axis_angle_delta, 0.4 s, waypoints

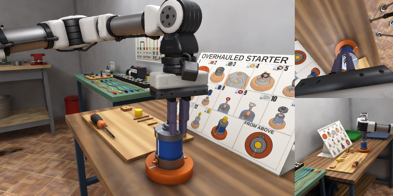R 597 -352 123, 0 -1 -100, -84 55 0, 13. Camera 241 -568 298, 74 63 -25, 64 -77 -2

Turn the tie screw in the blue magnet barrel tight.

position: 0.5 -0.1 0.0; rotation: 0.00 0.01 1.00 49.9; gripper: 0.0
